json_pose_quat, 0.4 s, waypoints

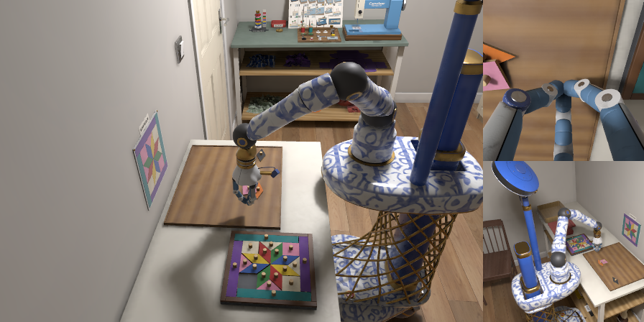R 484 204 866, 0 0 -100, 50 86 0, 0, tips 0 -7 147, 7 4 147, -6 4 147. Base. Camera 377 1150 1717, 10 -80 -59, -99 -9 -5
{"arm": {"position": [0.484, 0.204, 0.866], "rotation": [0.002, 0.260, 0.966, 0.000], "gripper": 0.000, "thumb": [0.000, -0.007, 0.147], "index": [0.007, 0.004, 0.147], "middle": [-0.006, 0.004, 0.147]}, "base": [0.000, 0.000, 0.000]}

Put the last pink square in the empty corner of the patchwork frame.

{"arm": {"position": [0.487, 0.186, 0.876], "rotation": [0.002, 0.260, 0.966, 0.002], "thumb": [0.000, -0.010, 0.146], "index": [0.009, 0.005, 0.146], "middle": [-0.008, 0.005, 0.146]}}
